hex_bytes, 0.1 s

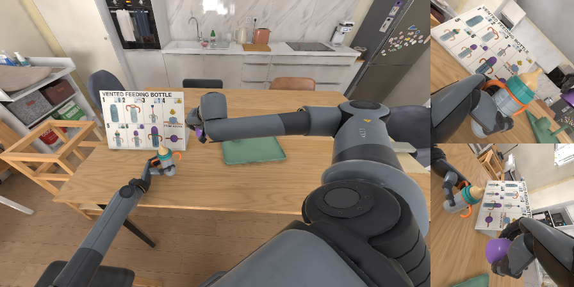R -57 407 496, 23 88 42, -86 -1 50, 46, tips 16 16 123, 26 79 124, 6 79 125, -14 43 57. L -208 550 439, 85 12 51, 51 1 -86, 44, tips 17 -16 123, 26 -75 125, 6 -77 124, -15 -78 121. Head -30 45. Camera 618, 0 70 71, 100 0 0

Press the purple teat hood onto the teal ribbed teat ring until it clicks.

8DE8D27637E47FE7F0AC2800800800800800800800800800800800800800800800800800800B35800800800800800800800800800800800800800800
